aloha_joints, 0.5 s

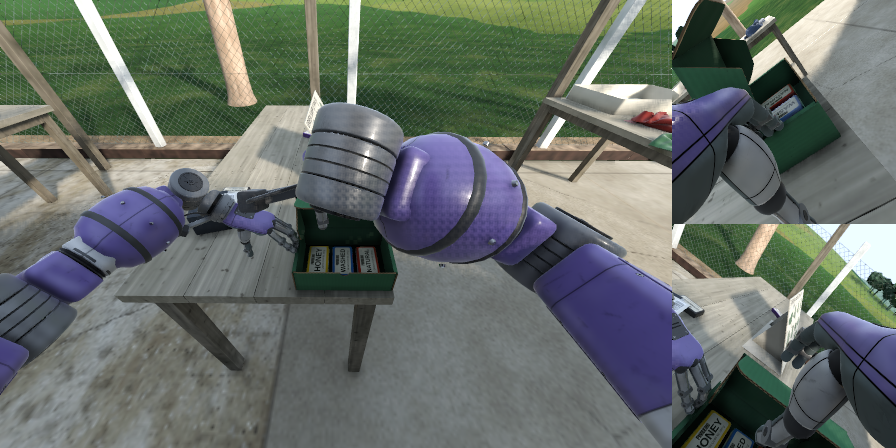R joints 98 18 -63 127 25 -109 69, 490 28 1056, 33 4 -94, 93 14 33, 75, tips 15 1 124, 21 91 125, 4 92 125, -12 92 122. L joints 82 42 -53 72 108 -76 -75, 543 161 859, 0 -20 -98, 2 98 -20, 96, tips 15 12 123, 21 -105 125, 4 -106 125, -12 -106 122. Torso joints 405. Base. Head 0 43. Camera 177 0 1291, 73 0 -68, 0 -100 0
[1.429, 0.725, -0.918, 1.253, 1.885, -1.329, -1.316, 1.00, 0.015, 0.012, 0.123, 0.021, -0.105, 0.125, 0.004, -0.106, 0.125, -0.012, -0.106, 0.122, 1.712, 0.320, -1.098, 2.212, 0.438, -1.895, 1.198, 0.79, 0.015, 0.001, 0.124, 0.021, 0.091, 0.125, 0.004, 0.092, 0.125, -0.012, 0.092, 0.122, 0.405, 0.000, 0.000, 0.000, -0.001, 0.752]

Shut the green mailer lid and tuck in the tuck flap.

[1.432, 0.717, -0.935, 1.246, 1.860, -1.327, -1.306, 0.91, 0.015, 0.012, 0.123, 0.021, -0.106, 0.124, 0.004, -0.098, 0.127, -0.012, -0.106, 0.122, 1.872, 0.285, -1.060, 1.814, 0.886, -1.819, 1.090, 0.79, 0.015, 0.002, 0.124, 0.021, 0.091, 0.125, 0.004, 0.092, 0.125, -0.012, 0.092, 0.122, 0.406, 0.000, 0.000, 0.000, -0.001, 0.752]
